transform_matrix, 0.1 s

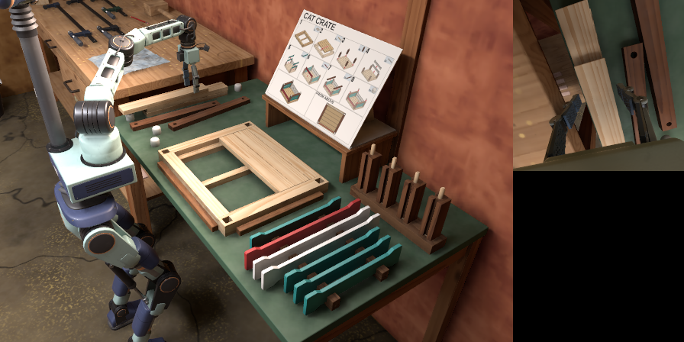R 563 410 82, 0 0 -100, 0 -100 0, 82. Base. Camera -249 -1382 1001, 44 68 -58, 84 -54 0
matrix: 1.000 0.002 0.002 0.563 0.002 -1.000 -0.002 0.410 0.002 0.002 -1.000 0.082; gripper: 0.082
base: 0.000 0.000 0.000

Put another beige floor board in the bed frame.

matrix: 1.000 0.002 0.002 0.559 0.002 -1.000 0.000 0.410 0.002 0.000 -1.000 0.105
